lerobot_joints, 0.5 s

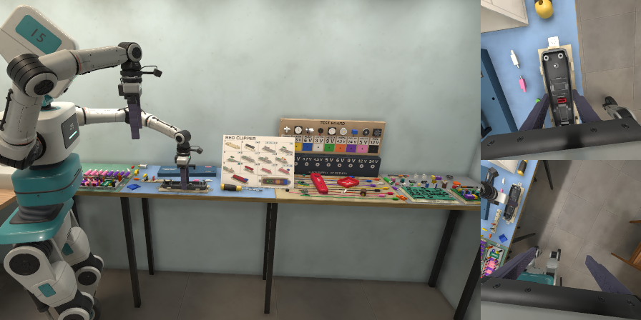R joints 152 29 -124 88 -39 97 -134, 405 -173 425, 0 0 -100, 0 -100 0, 128. L joints 87 23 -105 62 94 -75 24, 582 190 30, 1 3 -100, -26 -96 -3, 58. Torso joints 382. Base. Camera 510 -1259 712, 23 91 -35, 97 -23 2
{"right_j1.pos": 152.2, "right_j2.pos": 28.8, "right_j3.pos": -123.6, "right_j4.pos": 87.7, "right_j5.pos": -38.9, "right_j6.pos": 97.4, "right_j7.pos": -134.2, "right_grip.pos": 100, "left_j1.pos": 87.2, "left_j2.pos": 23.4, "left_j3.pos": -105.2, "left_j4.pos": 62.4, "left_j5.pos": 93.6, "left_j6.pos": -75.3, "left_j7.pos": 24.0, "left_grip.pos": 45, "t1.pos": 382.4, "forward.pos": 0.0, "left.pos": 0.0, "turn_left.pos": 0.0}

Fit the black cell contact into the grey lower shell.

{"right_j1.pos": 152.3, "right_j2.pos": 28.9, "right_j3.pos": -123.6, "right_j4.pos": 87.8, "right_j5.pos": -38.9, "right_j6.pos": 97.4, "right_j7.pos": -134.2, "right_grip.pos": 100, "left_j1.pos": 87.2, "left_j2.pos": 23.2, "left_j3.pos": -105.0, "left_j4.pos": 61.8, "left_j5.pos": 94.0, "left_j6.pos": -75.7, "left_j7.pos": 23.4, "left_grip.pos": 56, "t1.pos": 382.6, "forward.pos": 0.0, "left.pos": 0.0, "turn_left.pos": 0.0}
